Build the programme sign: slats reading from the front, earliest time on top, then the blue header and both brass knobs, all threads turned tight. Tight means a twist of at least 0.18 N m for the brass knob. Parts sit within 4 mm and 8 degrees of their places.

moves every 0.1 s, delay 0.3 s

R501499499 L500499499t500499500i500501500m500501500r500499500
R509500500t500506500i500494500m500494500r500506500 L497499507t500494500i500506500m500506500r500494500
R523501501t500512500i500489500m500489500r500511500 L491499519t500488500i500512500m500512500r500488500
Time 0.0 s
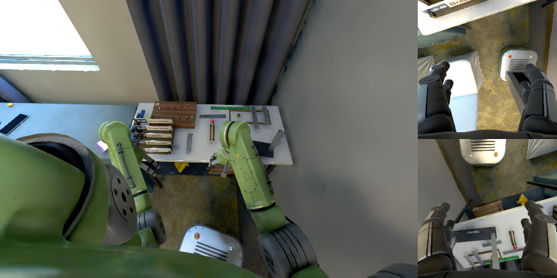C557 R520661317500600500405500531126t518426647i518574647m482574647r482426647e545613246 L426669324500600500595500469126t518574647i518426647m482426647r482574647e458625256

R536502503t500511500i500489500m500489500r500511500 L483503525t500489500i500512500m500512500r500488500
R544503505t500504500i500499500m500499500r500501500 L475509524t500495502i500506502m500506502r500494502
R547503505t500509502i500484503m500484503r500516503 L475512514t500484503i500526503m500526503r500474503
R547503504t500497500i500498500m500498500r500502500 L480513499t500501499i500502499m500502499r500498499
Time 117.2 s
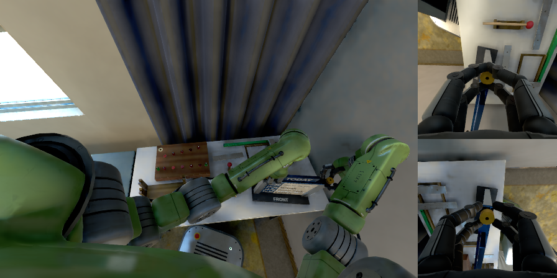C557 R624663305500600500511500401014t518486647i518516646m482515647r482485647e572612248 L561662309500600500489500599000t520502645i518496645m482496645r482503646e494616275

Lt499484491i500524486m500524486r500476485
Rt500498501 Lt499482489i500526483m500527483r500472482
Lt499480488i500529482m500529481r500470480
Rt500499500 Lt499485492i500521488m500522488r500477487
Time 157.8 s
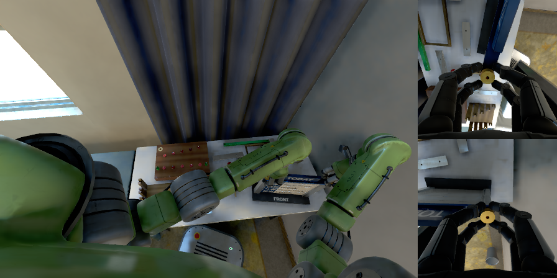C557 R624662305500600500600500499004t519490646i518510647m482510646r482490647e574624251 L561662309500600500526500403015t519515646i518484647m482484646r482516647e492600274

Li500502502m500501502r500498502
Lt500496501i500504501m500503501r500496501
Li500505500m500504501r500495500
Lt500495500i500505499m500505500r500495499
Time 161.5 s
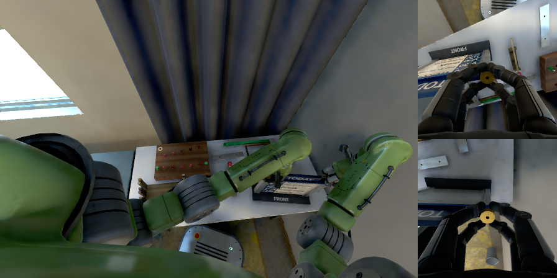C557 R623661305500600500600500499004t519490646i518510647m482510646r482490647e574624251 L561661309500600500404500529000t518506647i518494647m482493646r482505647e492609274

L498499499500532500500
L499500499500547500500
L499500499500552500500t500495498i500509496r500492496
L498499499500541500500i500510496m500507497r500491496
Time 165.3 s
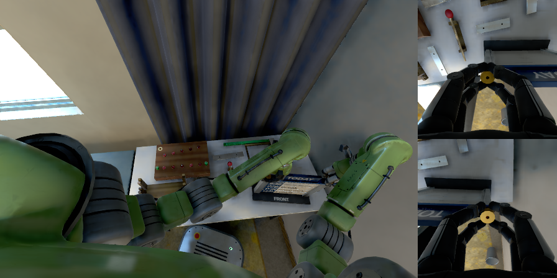C557 R623661305500600500600500499004t519490646i518510647m482510646r482490647e574624251 L561661309500600500598500481000t519506647i518494647m482494646r482506647e495620276

Rt500497500i500503500m500503500r500497500
Rt500494500i500506500m500506500r500494500 Lt500499499i500504498m500502499r500496498
Ri500505500 Lt500505500i500496499m500495500r500504499
Lt500509500i500491499m500491500r500509499
Lt500509500i500491499r500509499
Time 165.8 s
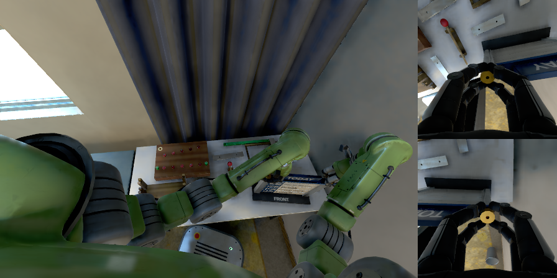C557 R623661305500600500600500499005t519490646i518511647m482511646r482489647e574624251 L561661309500600500596500471000t518506647i518494648m482494646r482506647e495620276

Li500492500m500494500r500508500
Li500496500r500504500
hold
hold
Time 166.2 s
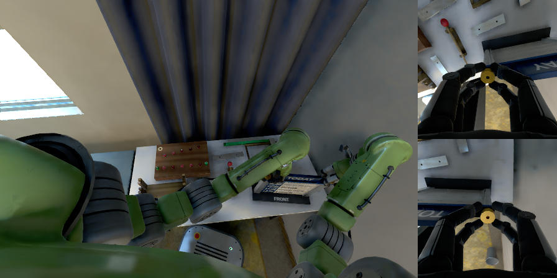C557 R623661305500600500600500499015t519484646i518516647m482516646r482484647e574624251 L561661309500600500596500471010t519514647i518488646m482487646r482512646e495620276

hold
Ri500499500m500499500r500502499 L499499500500477500500
Rt500504499i500494498m500494498r500507498 L499499500500454500500
Rt500502500i500498500m500498500r500503500 L499499499500446500500
Rt500504500i500496500m500496500r500504500 L499499499500445500500
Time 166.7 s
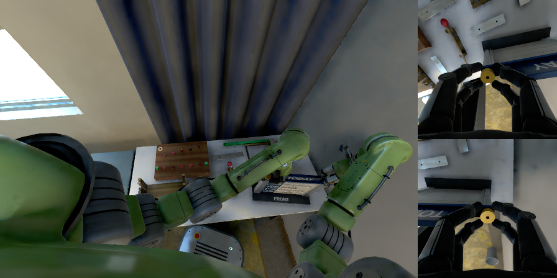C557 R623661305500600500600500499015t519484646i518516647m482516646r482484647e574624251 L561661309500600500596500471017t519516647i518484646m482484646r482516646e495620276

Rt500503501m500497501r500502501 L498500499500445500500
Rt500502499i500497499m500497499r500503499 L499499499500445500500
Rt500505498i500492497m500492497r500509497 L499499499500444500500e500495500
Rt500501500i500499500m500499500r500502500 L499499500500445500500
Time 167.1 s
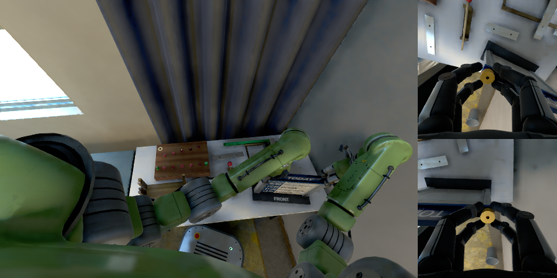C557 R624661305500600500600500499010t519487646i518513646m482513646r482488646e574624251 L561661309500600500590500544017t519516647i518484646m482484646r482516646e494617275

Rt500504499i500495498m500495498r500505498 L499500500500445500500
Rt500503499i500495498m500494498r500506498 L498500499500445500500
Rt500499501i500502501m500501501r500498501 L498499499500445500500
Ri500503502 L499499499500445500500
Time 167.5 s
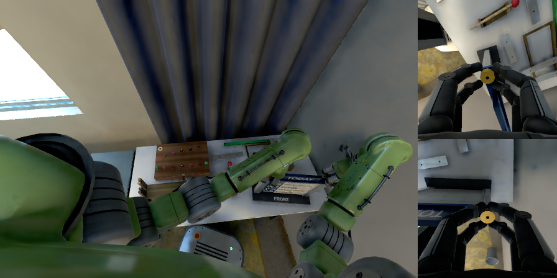C557 R624661305500600500600500499000t519491645i518508645m482509645r482492646e574624251 L561661309500600500528500596017t519516647i518484646m482484646r482516646e494614275

Ri500504503m500503502r500496502 L499499499500445499500
L498499500500445499500
Ri500502501r500497501 L498499500500445500500
Ri500500499m500500499r500499500 L499499500500444500500
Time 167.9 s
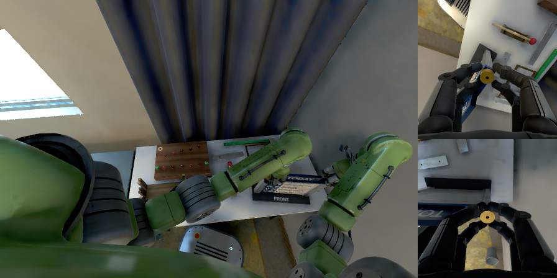C557 R624661305500600500600500499001t519491646i518508646m482509646r482492646e574624251 L561661309500600500449500586017t519516647i518484646m482484646r482516646e493610275

Ri500499499m500499499r500501499 L499499499500445500500e500494501
L499500499500445500500
L499499499500445499500
L499499499500445499500
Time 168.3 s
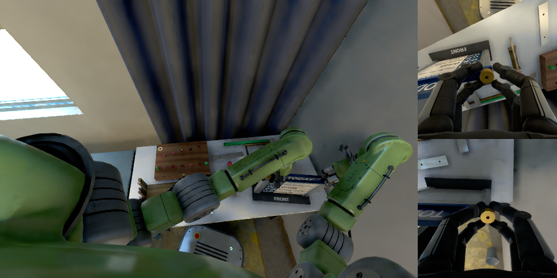C557 R624661305500600500600500499005t519490646i518511647m482511647r482489647e574624251 L561661309500600500402500520017t519516647i518484646m482484646r482516646e492605274

L499500499500444500500
L499499499500445500500
L498499500500445500500
L498499499500445499500e500499501
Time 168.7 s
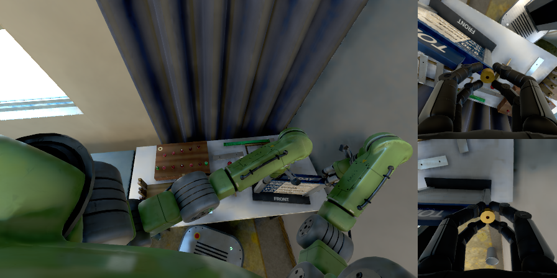C557 R624661305500600500600500499004t519490647i518510647m482510646r482490647e574624251 L561661309500600500419500441016t519516647i518484646m482484646r482516646e492602274

L498499499500445499500
Re501499501 L498500499500445500500t500497500i500502500m500502500r500498500e501503501
L499499500500445500500t500498499m500502499r500497499
L499499499500449500500t500495498i500506498m500507498r500493498
